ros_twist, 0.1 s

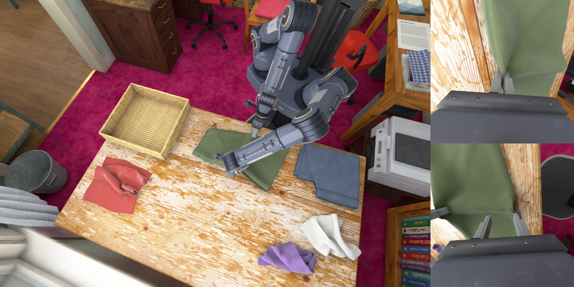R 345 54 862, 23 8 -97, -92 -30 -25, 49. L 543 113 829, -25 -8 -97, -92 -28 26, 5. Base. Camera 814 311 1837, -25 -33 -91, -74 67 -4

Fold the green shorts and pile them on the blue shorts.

right_twist: {linear: {x: 0.000, y: -0.001, z: 0.011}, angular: {x: -0.14, y: -0.06, z: 0.64}}
right_gripper: {position: 0.053}
left_twist: {linear: {x: 0.000, y: 0.000, z: 0.000}, angular: {x: 0.00, y: 0.00, z: 0.00}}
left_gripper: {position: 0.004}
cmd_vel: {linear: {x: 0.000, y: 0.000}, angular: {z: 0.00}}
